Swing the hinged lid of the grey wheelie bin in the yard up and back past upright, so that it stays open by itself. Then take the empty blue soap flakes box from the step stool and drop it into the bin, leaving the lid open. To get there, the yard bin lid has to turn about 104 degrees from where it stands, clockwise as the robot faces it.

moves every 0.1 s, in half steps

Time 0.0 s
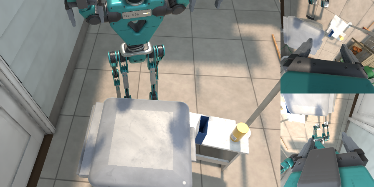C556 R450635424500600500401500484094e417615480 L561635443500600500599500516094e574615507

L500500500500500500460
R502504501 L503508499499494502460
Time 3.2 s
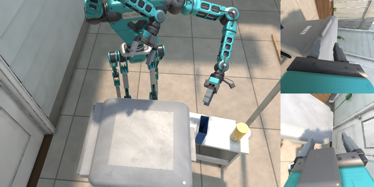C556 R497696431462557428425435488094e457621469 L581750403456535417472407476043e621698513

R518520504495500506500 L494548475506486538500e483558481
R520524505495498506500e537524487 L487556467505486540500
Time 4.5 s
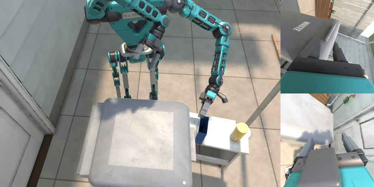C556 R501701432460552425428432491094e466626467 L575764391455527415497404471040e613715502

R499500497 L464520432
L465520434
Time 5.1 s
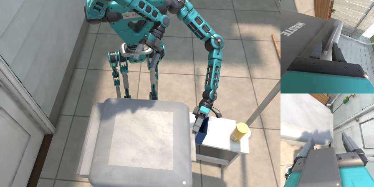C556 R501701431460552425428432491094e466626467 L565769373455527415497404471034e600721484

L493496483501500498500
L495478491498500495500
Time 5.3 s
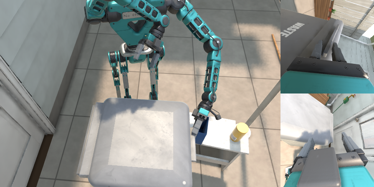C556 R501701431460552425428432491094e466626467 L564770370455527415497404471034e598721482

L497456496495500491500
L496432498493500488500
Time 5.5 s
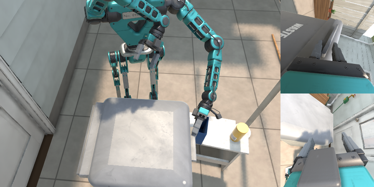C556 R501701431460552425428432491094e466626467 L564766370456528415493404472035e600719482

L492412498492500485500
L487398498489502481500
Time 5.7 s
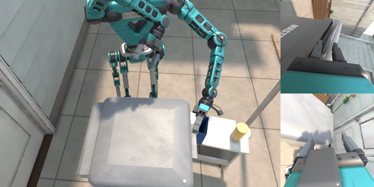C556 R501701431460552425428432491094e466626467 L564757370458528414488404475035e604714484

R500500500 L483390499487502481500
L479386499488502479500
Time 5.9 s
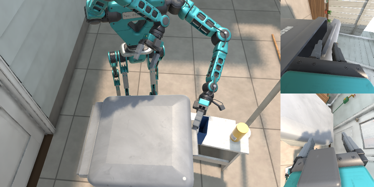C556 R501701431460552425428432491094e466626467 L562745370459528413480404479035e607707484

L472388498490502480500
L468390498490502480500
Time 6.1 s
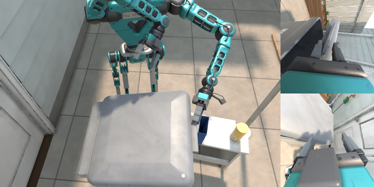C556 R501701431460552425428432491094e466626467 L560734370461528412472406482035e610698484

L463392498487504481500
L459392498487504481500
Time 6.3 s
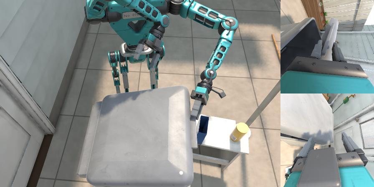C556 R501701431460552425428432491094e466626467 L556723371462527412464408487035e610689483

L454394498488504479500
L448396497488504479500
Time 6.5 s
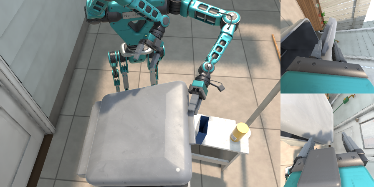C556 R501701431460552425428432491094e466626467 L552711371463527411457410491035e610680481

L445400498490504480500
L440402500491506478500e469418485
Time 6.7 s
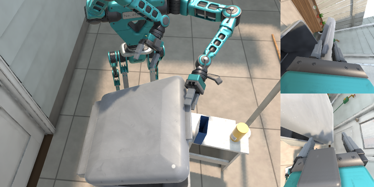C556 R501701431460552425428432491094e466626467 L547701371464526411450414495035e607671480

L437404501489506477500e464420487
L433408501489506477500
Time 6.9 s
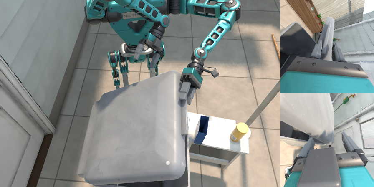C556 R501701431460552425428431491094e466626467 L540691372464526410442418499035e604662479

R498498499 L428412501490506480500
R496498498 L425414504490506480500
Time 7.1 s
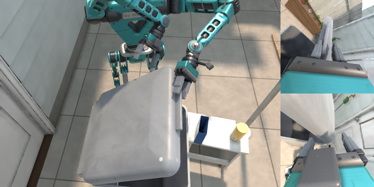C556 R501700431460552425428432491094e466626467 L533681372464526410436423503035e598653478

R489492490499500497500 L428422503492506480500
R481486475499500493500 L432432503493506481540
